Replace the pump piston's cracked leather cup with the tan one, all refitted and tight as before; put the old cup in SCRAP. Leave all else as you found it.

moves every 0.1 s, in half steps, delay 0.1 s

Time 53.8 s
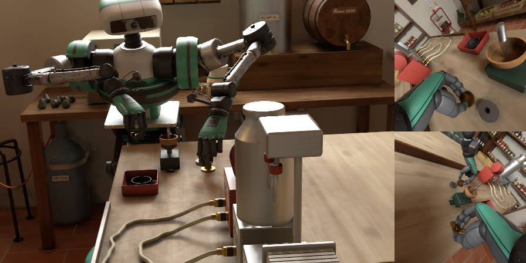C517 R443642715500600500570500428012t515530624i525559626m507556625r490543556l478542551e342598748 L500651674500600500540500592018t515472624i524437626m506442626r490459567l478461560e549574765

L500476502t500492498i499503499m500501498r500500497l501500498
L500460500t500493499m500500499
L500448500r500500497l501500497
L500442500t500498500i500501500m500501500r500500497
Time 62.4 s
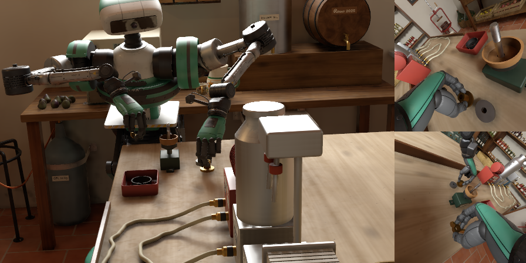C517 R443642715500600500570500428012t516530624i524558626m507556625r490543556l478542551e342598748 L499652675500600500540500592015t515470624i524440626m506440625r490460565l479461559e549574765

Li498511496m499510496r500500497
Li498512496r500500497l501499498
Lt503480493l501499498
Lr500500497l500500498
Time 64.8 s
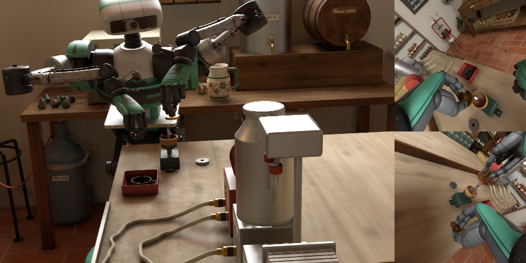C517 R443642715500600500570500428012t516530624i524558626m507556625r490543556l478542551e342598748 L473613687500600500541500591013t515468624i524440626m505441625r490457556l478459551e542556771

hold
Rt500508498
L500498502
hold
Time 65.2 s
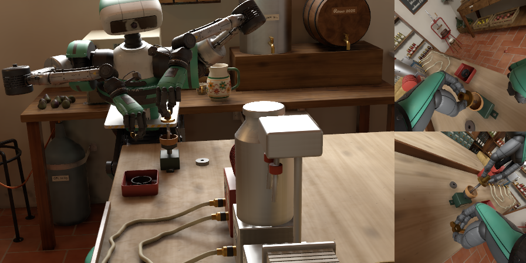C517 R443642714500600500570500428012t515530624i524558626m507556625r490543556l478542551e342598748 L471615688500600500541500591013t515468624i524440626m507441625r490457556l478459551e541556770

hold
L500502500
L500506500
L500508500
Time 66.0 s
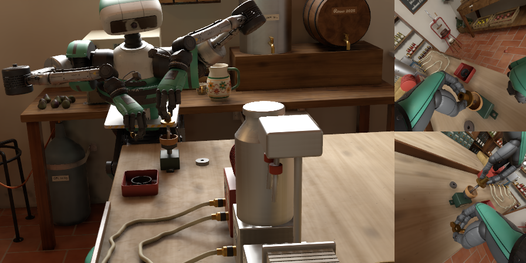C517 R443642714500600500570500428012t515530624i524559626m507556625r490543556l478542551e342598748 L471617688500600500541500591013t515468624i524440626m507440625r490457556l478459551e541556769

hold
L500498500
hold
L500500500
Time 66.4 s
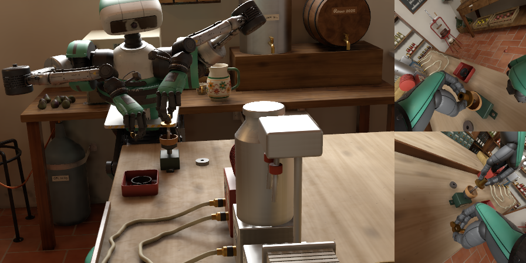C517 R443642714500600500570500428012t516530624i524559626m507556625r490543556l478542551e342598748 L470619688500600500541500591013t515468624i524440626m507440625r490457556l478459551e541556769

L500510502
L500522502
L500532500
L500538500
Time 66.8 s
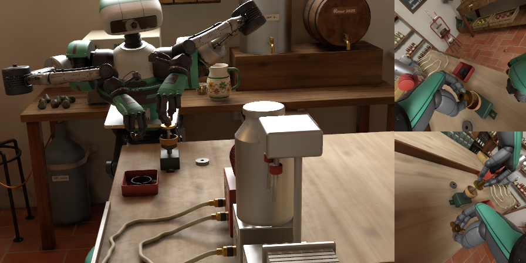C517 R443642714500600500570500428012t516530624i524559626m507556625r490543556l478542551e342598748 L470621688500600500541500591013t515468624i524440626m507440625r490457556l478459551e541556769

L500540502
L500540502t502485495i499509497m499507497
L500528500t501495499i500503499m500502499
L500514500t500501500i500499500m500499500
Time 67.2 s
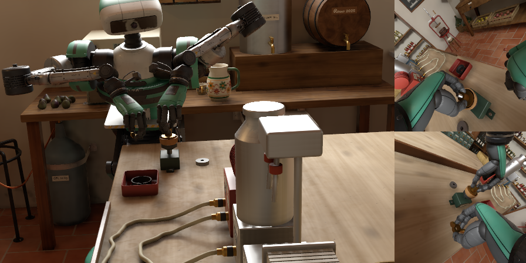C517 R443642714500600500570500428012t516530624i524559626m507556625r490543556l478542551e342598748 L470630688500600500541500591013t515468624i524440626m507440625r490457556l478459551e540557767

L500504502t500501500i499499500
Lt500501500i499498500m500498500
Lt500502500i500498500m500498500
Lt500503500i500496500m500496500
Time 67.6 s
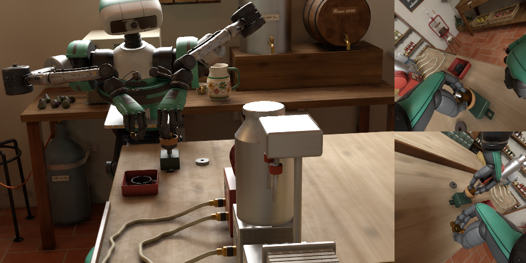C517 R443642715500600500570500428012t516530624i524559626m507556625r490543556l478542551e342598748 L470632688500600500541500591018t515471624i524437626m507438626r490457556l478459551e540558766

Li500496500m500496500r500501501l500500501
Lt500501500r500502504l500500503
L500498500i500499500
L500490500r500501503
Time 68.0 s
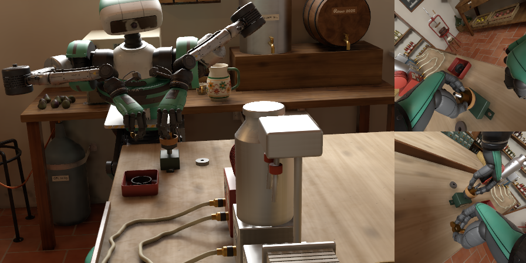C517 R443642714500600500570500428012t516530624i524559626m507556625r490543556l478542551e342598748 L470632688500600500541500591024t515473624i524433626m507434626r490458558l478459553e540558766

L500478500r500500502l500500502
L500464500r500501503
L500454502r500502503l501502503
L500446500r500501503l501502503
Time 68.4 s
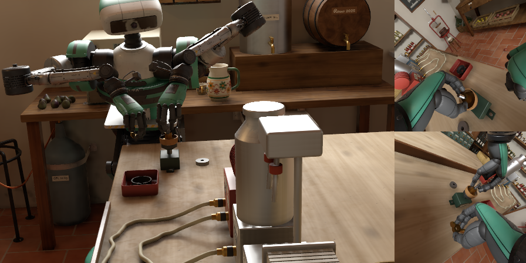C517 R443642714500600500570500428012t516530624i524559626m507556625r490543556l478542551e342598748 L470627688500600500541500591025t515473624i524433626m507434626r490460562l478459555e540557767

L502448500t500502500i500498500m499497500r500500502l501501503
L510460500t500508500i500492500m499492500r500500502l500500502
L522472501t500512500i500489500m500488500r500500502
L540488503l500501501
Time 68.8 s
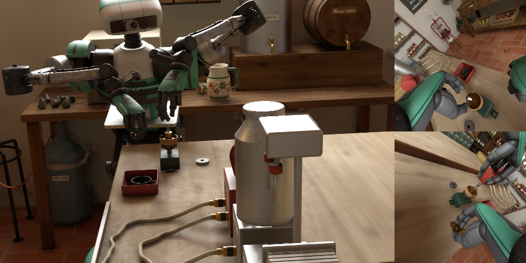C517 R443642715500600500570500428012t516530624i524559626m507556625r490543556l478542551e342598748 L472617688500600500541500591035t515478624i524428626m506428626r490460565l479460559e541556770

L557504503r500499501
L567530503
L569552503
L567568503
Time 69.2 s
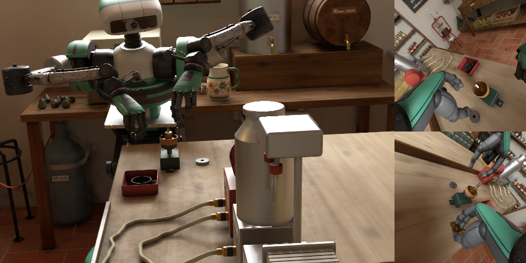C517 R443642715500600500570500428012t516530624i524559626m507556625r490543556l478542551e342598748 L484620689500600500541500591049t514485624i524422626m507421626r490460566l479461560e548562774

L559576503
L545578502
L531574501
L516562502
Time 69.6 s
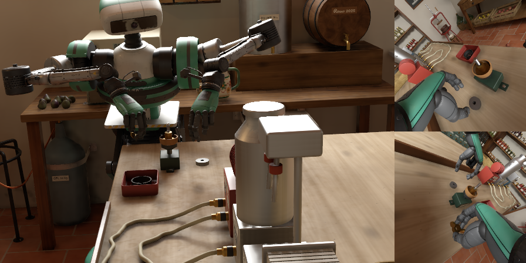C517 R443642715500600500570500428012t516530624i524559626m507556625r490543556l478542551e342598748 L496636689500600500541500591049t514485624i524422626m507421626r490460566l479461560e555573778

L504548501
L500526502
L498508502498498500500
hold
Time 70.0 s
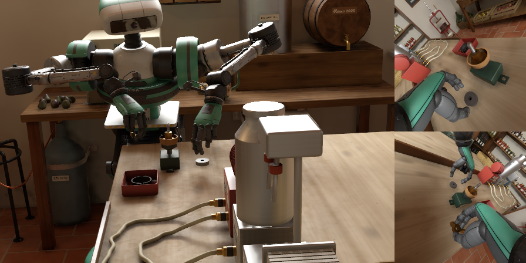C517 R443642714500600500570500428012t516530624i524559626m507556625r490543556l478542551e342598748 L497645689500600500541500591049t514485624i524422626m507421626r490460566l479461560e556576777

L500498500
hold
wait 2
L496510501
L491524502
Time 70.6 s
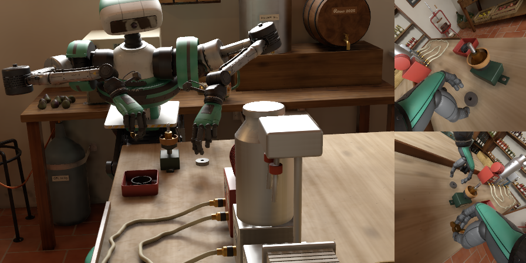C517 R443642714500600500570500428012t516530624i524559626m507556625r490543556l478542551e342598748 L497645689500600500540500592049t514485624i524422626m507421626r490460566l479461560e556575777

L493538503
L498544500
L500534500
L500518500
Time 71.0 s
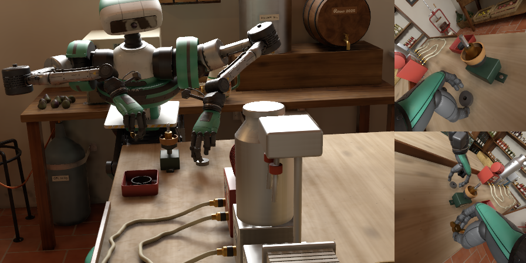C517 R443642715500600500570500428012t516530624i524559626m507556625r490543556l478542551e342598748 L496652689500600500540500592049t515485624i524422626m507421626r490460566l479461560e555575774

L500506502
hold
L500500500
Lt500496500i500504500m500503500
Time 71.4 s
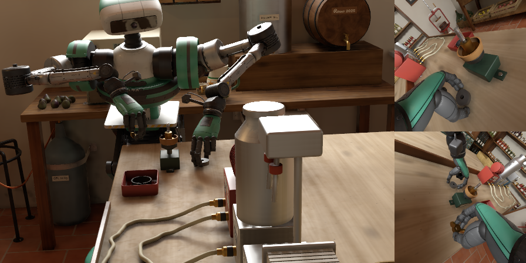C517 R443642715500600500570500428012t516530624i524559626m507556625r490543556l478542551e342598748 L496655689500600500540500592049t515485624i524422626m507421626r490460566l479461560e555576774

Lt500494500i500506500m500506500
Lt500494500i500506500
Lt500495500i500507500m500506500
Lt500501500i500504500m500506500
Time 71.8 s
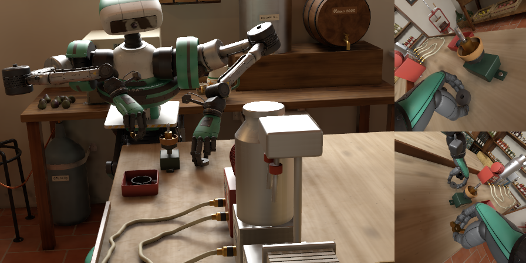C517 R443642715500600500570500428012t516530624i524559626m507556625r490543556l478542551e342598748 L496655689500600500540500592038t515480624i524427626m507427626r490460566l479461560e555576774

Lt501500500i500503499m500501499
Lt501492499i499504499m500502499r500500499l500499499
Lt501483497i499506498m500504498r500500497l501500497
Lt502480496i499509498m499507498l501500497
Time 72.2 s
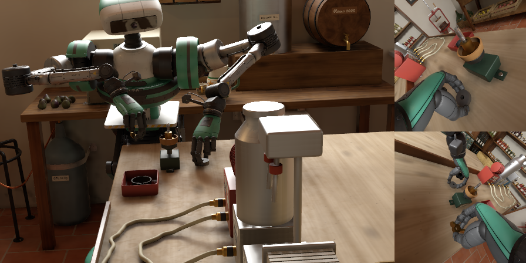C517 R443642714500600500570500428012t516530624i524559626m507556625r490543556l478542551e342598748 L496655689500600500540500592036t515481624i524430626m507429625r490460566l479461559e555576774

Lr500500497l501500497
Li499510498m500508498r500500497l501500497
Lr500500497
Lt501482496r500500497l500500498
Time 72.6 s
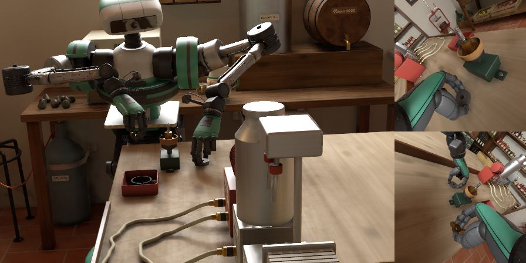C517 R443642714500600500570500428012t516530624i524559626m507556625r490543556l478542551e342598748 L496655689500600500540500592035t515479624i524430626m506429625r491460562l480461555e555576774

hold
L500492500r499500497l500499498
L500486500
L500480500
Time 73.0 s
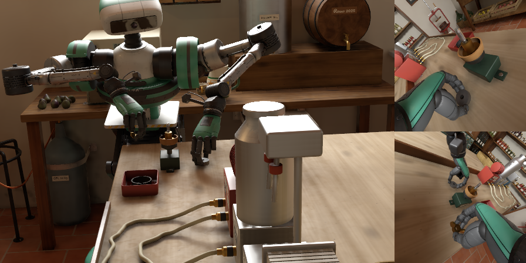C517 R443642714500600500570500428012t516530624i524559626m507556625r490543556l478542551e342598748 L496654689500600500540500592035t514479624i524430626m507429625r490460558l479460553e555576774

L500476502t502482496r500499499l500499499
L500464502
L500454500
L500448500r500499499l500499499
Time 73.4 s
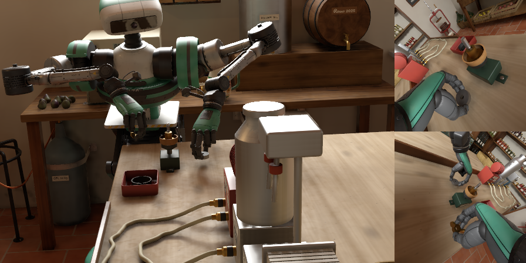C517 R443642714500600500570500428012t516530624i524559626m507556625r490543556l478542551e342598748 L496648689500600499540500592035t514479624i524430626m507429625r490459557l478459552e555575775

L500448500
L500448500
L498446502t503482496r500498499
Rt501507498 L485440501
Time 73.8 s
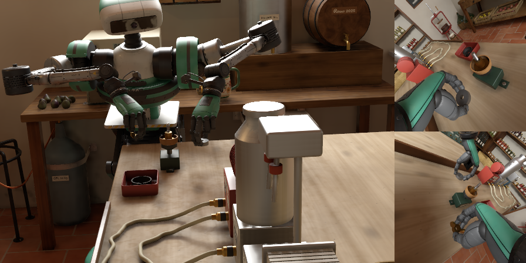C517 R443642714500600500570500428012t516530624i524559626m507556625r490543556l478542551e342598748 L496637689500600499540501592035t514479624i524430626m507429625r490458556l478458551e556574778

L469434499
L445428498
L425428497
L416444497
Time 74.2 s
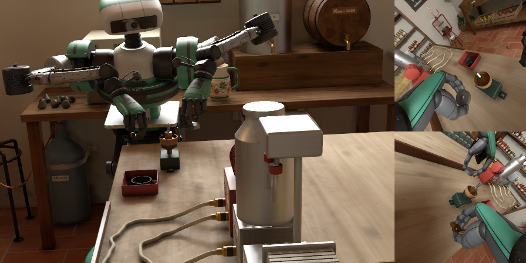C517 R443642715500600500570500428012t515530624i524558626m507556625r490543556l478542551e342598748 L487623689500600499540500592035t515479624i524430626m507429625r490457556l478458551e552567777

L418466498
L439490498
L461506499
L482508500
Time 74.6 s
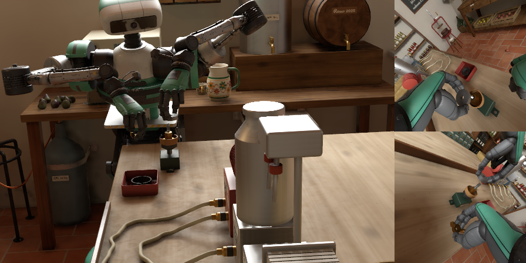C517 R443642714500600500570500428012t515529624i524558626m507556625r490543556l478542551e342598748 L472618688501600500540500592035t515479624i524430626m507429625r490457556l478458551e542556771

hold
L500500500
hold
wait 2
L500502502
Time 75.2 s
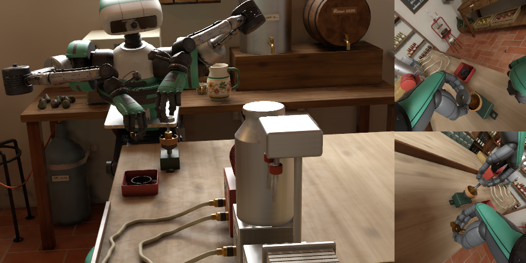C517 R443642714500600500570500428012t515529624i524558626m507556625r490543556l478542551e342598748 L470619688500600500540500592035t515479624i524430626m507429625r490457556l478458551e540556769

L500506502
L500508500
L500508500
L500508500
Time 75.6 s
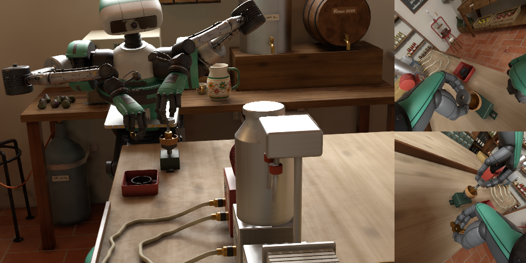C517 R443642714500600500570500428012t515529624i524558626m507556625r490543556l478542551e342598748 L471620688500600500540500592035t515479624i524430626m507429625r490457556l478458551e540556769

L500510502
hold
L500502502
hold
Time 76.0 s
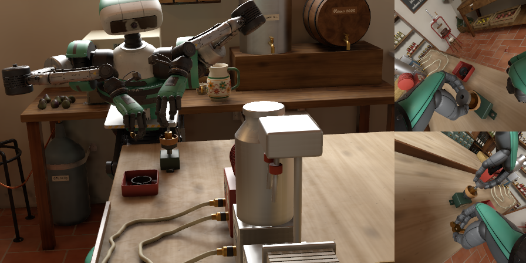C517 R443642714500600500570500428012t515529624i524558626m507556625r490543556l478542551e342598748 L470622688500600500540500592035t515479624i524430626m507429625r490457556l478458551e540556769

hold
L500506500
L500514500
L500520500
L500522502t501486497i499507498m499506498
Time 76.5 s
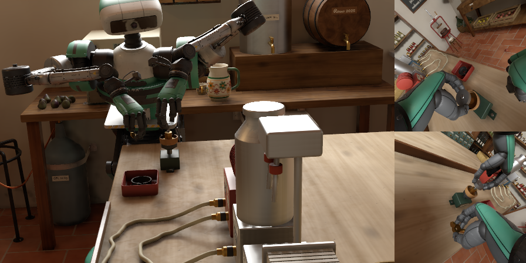C517 R443642714500600500570500428012t515529624i524558626m507556625r490543556l478542551e342598748 L470624688500600500540500592035t515479624i524430626m507429625r490457556l478458551e540556768

L500518502t500495499i500503499m500502499
L500510500t500501500i500499500m500499500
Lt500501500i500499500m500499500
Lt500501500i500498500m500498500
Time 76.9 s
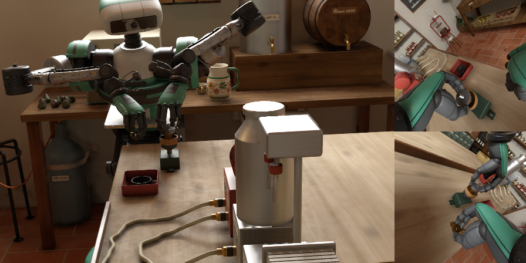C517 R443642714500600500570500428012t515529624i524558626m507556625r490543556l478542551e342598748 L470628688500600500540500592038t515481624i524429626m507428625r490457556l478458551e540557767

Lt500502500i500498500m500497500
Lt500503500i500497500m500497500
Li500496500m500497500r500501501l500501501
Lt500501500r500501502
L500496502t500499500i499499500r500502506l500501504
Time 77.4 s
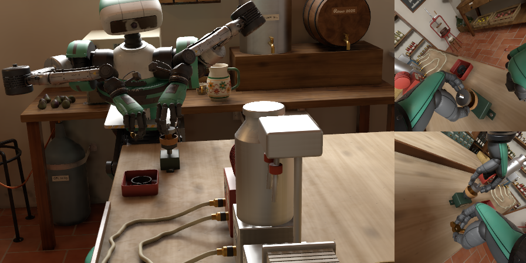C517 R443642714500600500570500428012t515529624i524558626m507556625r490543556l478542551e342598748 L470628688500600500540500592044t515484624i524425626m507424625r490457556l478458551e540557767

L500488502r500501504
L500476500r500501507l501501506
L500460500
L502448502r500501503l501501503
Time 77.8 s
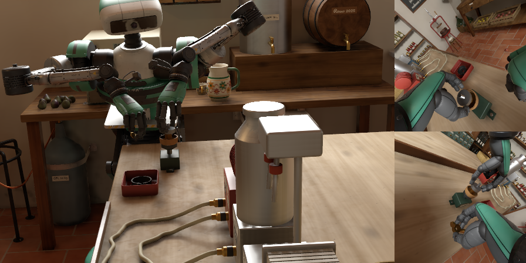C517 R443642714500600500570500428012t515529624i524558626m507556625r490543556l478542551e342598748 L470625688500600499540500592044t515483624i524424626m507423625r490459562l478460556e540556768

L509446506r500500501
L523454509r500500501l500500501
L544470516l500500501
R502496498 L560486524502502500500
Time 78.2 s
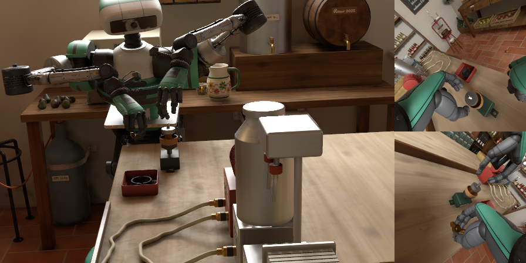C517 R443642715500600500570500428012t515529624i524558626m507556625r490543556l478542551e342598748 L473615689500600499540501592044t515483624i523424626m507423625r490460566l479461559e542556772

R508480492500496500500 L573494529
R518462484500494500500 L583498533
R531442470500492500500 L586500536
R544428459500492500500 L586500536
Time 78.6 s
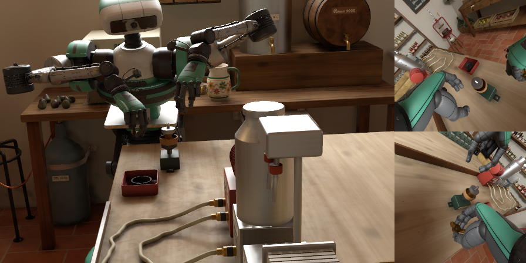C517 R445638713500600501571500430012t515529624i524558626m507556625r490543556l478542551e344597746 L488613695499600500541500591044t515483624i523424626m507423625r490460566l479461559e554566782

R550422452500492500500e561460475 L587500534500500498500
R550426450500494500500t502509497i498492497 L585500534
R556440445498494500500t502510497i498491497m499499500 L577502532
R558462441498492500500t502511497i498490497m499498500 L566502527
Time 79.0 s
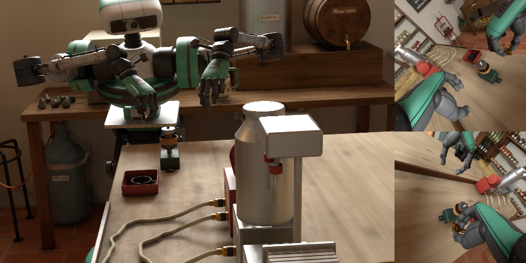C517 R455622702500600501575501434012t515530624i524558626m507556625r490543556l478542551e356589741 L506612702499600499541501591044t515483624i523424626m507423625r490460566l479461559e563589791

R556484443500492500500 L549500519
R548498449500494498500 L534500514
R535512463498494498500 L517500508
R522518474498494500500 L505498503
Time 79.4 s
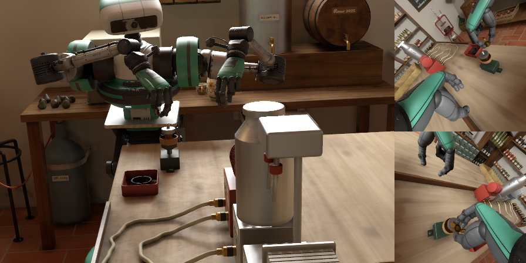C517 R467617690499600501578501438011t515530624i524558626m506555625r490543556l478542551e372588738 L517613707499600499541501591044t515483624i523424626m507423625r490460566l479461559e563608792

R511514488498496500500
hold
R500500500
hold
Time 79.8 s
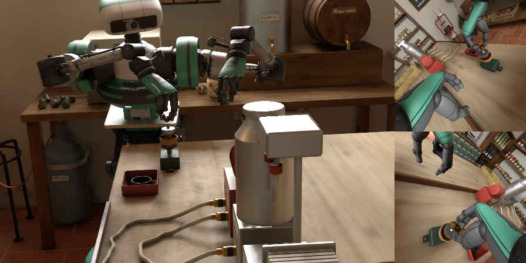C517 R470620687499600500580501440011t515530624i524558626m506555625r490543556l478542551e376590737 L518613707500600500541500591044t515483624i523424626m507423625r490460566l479461559e563608792

hold
R500500498
R501502494
R501504494
R500506498
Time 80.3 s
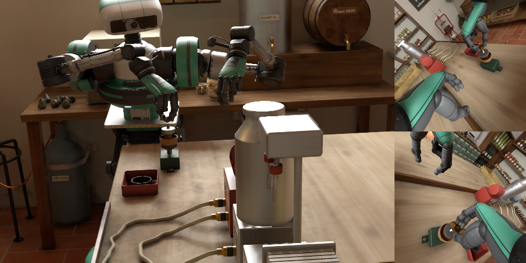C517 R470620686500600500580500440011t515530624i524558626m506555625r490543556l478542551e376590737 L518613707500600500540500591044t515483624i523424626m507423625r490460566l479461559e563608792

R500510500
R500514502
R500516502
R500514500
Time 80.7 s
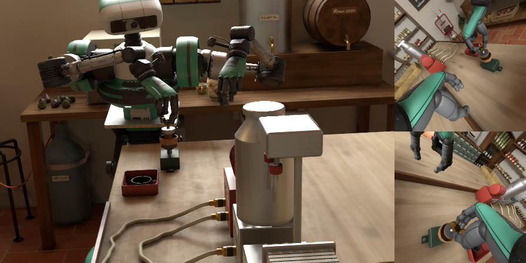C517 R470623686500600500580500440011t515530624i524558626m506555625r490543556l478542551e376591737 L518613707500600500540500591044t515483624i523424626m507423625r490460566l479461559e563608792

R500508500
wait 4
R498500500
hold
hold
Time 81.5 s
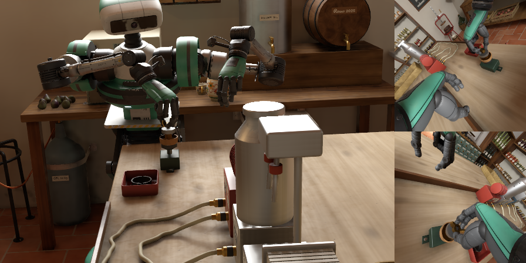C517 R470625686500600500580500440011t515530624i524558626m506555625r490543556l478542551e376592737 L518613707500600500540500591044t515483624i523424626m507423625r490460566l479461559e563608792

R498500500500516500500e498486502
R498500500500538500500t501508498i498492497m501500500
R498500500500570502500t501503499i499497499m501500500
R498502498500588502500t500499500i500501500m499500500
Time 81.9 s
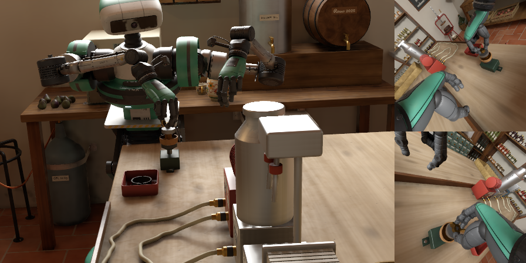C517 R470625686500600500567500426012t515530624i524558626m506555625r490543556l478542551e375590737 L518613707500600500540500591044t515483624i523424626m507423625r490460566l479461559e563608792

R500500498500564500500t501499500i500502500m499501500
Rt501499500i500502500m499502500
R502500500500504500500t502499500i500503500m500503500
Rt502496500i500507500m500507500r500499501l500499501
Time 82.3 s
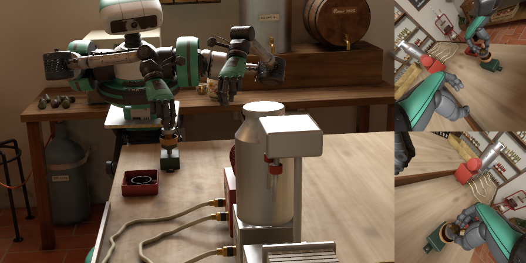C517 R470625686500600500536500407017t514526624i524560626m505557625r490543556l478542551e380585737 L518613707500600500540500591044t515483624i523424626m507423625r490460566l479461559e563608792

Rt501491500i500511500m500514500r500500503l500500503
Rt500491500m501512500r500499504l500499504
Rt500497500r500499503l501497504
Rt500502500i499501499r500497504l501498505
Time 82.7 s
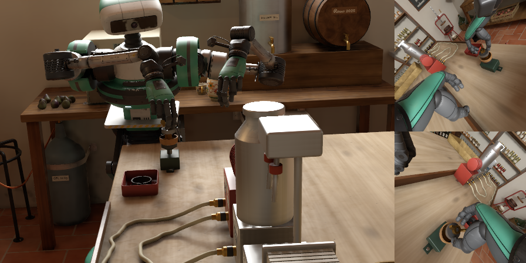C517 R470625686500600500536500407038t515518624i524571626m506570625r490542560l478541554e380585737 L518613707500600500540500591044t515483624i523424626m507423625r490460566l479461559e563608792

R502496502t500498500i499505499m500505500r500498504
R506490508t500496500i500507500m500507500r500498503l500500502
R515490505r500500502l500500501
R523494497r500500502l500500501
